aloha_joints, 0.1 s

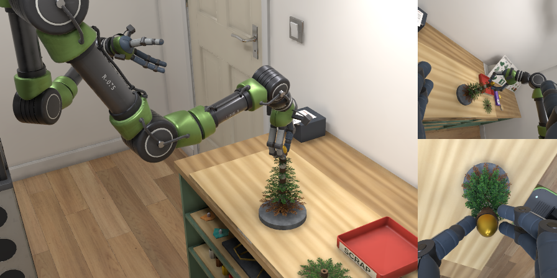R joints -8 20 81 16 -65 154, 642 -110 231, -1 -1 -100, -85 -53 1, 26, tips 0 -22 145, 12 21 147, -12 21 146. L joints 49 -12 113 113 -102 67, 448 289 428, 81 -54 -22, -19 -60 77, 126, tips 0 75 145, 12 -74 147, -12 -74 147. Torso joints 827. Base. Camera -57 -1266 1005, 34 81 -48, 91 -41 -6
[0.862, -0.207, 1.973, 1.966, -1.784, 1.177, 1.00, 0.000, 0.075, 0.145, 0.012, -0.074, 0.147, -0.012, -0.074, 0.147, -0.147, 0.350, 1.408, 0.282, -1.128, 2.691, 0.20, 0.000, -0.022, 0.145, 0.012, 0.021, 0.147, -0.012, 0.021, 0.146, 0.827, 0.000, 0.000, 0.000]

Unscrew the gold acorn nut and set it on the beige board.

[0.861, -0.207, 1.972, 1.966, -1.783, 1.177, 1.00, 0.000, 0.075, 0.145, 0.012, -0.074, 0.147, -0.012, -0.074, 0.147, -0.172, 0.338, 1.423, 0.147, -1.080, 2.913, 0.13, 0.000, -0.018, 0.145, 0.012, 0.016, 0.147, -0.012, 0.018, 0.146, 0.827, 0.000, 0.000, 0.000]
